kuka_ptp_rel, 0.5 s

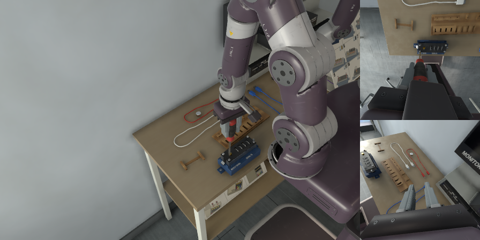R joints 27 8 54 107 97 45 -9, 409 -191 218, 52 53 -67, 84 -45 29, 26. L joints 0 16 10 145 0 9 -11, 288 189 225, 1 0 -100, -18 -98 0, 30. Torso joints 805. Base. Camera -156 618 940, 60 -34 -73, -59 -80 -11

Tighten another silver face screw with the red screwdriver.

L: PTP_REL {A1 -7.44, A2 0.28, A3 -0.16, A4 -2.17, A5 -1.03, A6 2.05, A7 42.79}
L: GRIP(0.3)
